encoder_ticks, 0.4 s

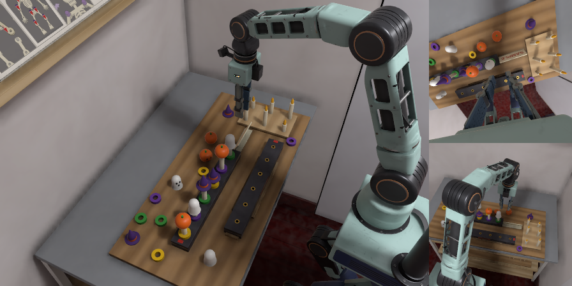R joints 2 19 -9 95 3 67 -17, 505 -76 243, 0 1 -100, 8 -100 -1, 30. Torso joints 285. Base. Camera 90 715 1035, 38 -57 -73, -84 -54 -1
2074,2262,1949,3125,2087,2811,1860,30,285,0,0,2048

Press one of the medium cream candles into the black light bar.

2174,2378,1934,2999,2107,2817,1731,30,285,0,0,2048
